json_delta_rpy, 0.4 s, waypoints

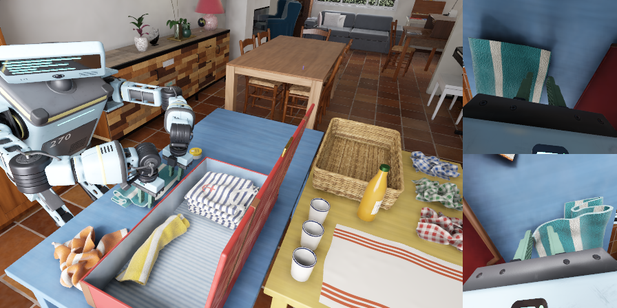R 580 -98 27, -17 -1 -98, -98 -1 17, 29. L 579 84 27, -17 0 -99, 99 -1 -17, 29. Base. Camera 1166 -675 740, -35 77 -54, 90 44 4

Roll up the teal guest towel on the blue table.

{"right": {"position": {"x": -1.1, "y": 0.1, "z": 24.5}, "rotation": {"roll": 0.3, "pitch": -1.2, "yaw": 0.3}, "grip": 0.52}, "left": {"position": {"x": 0.1, "y": 3.1, "z": 24.2}, "rotation": {"roll": 0.1, "pitch": -1.6, "yaw": -0.2}, "grip": 0.47}, "base": {"forward": 0.1, "left": -0.1, "turn_left": 0.0}}
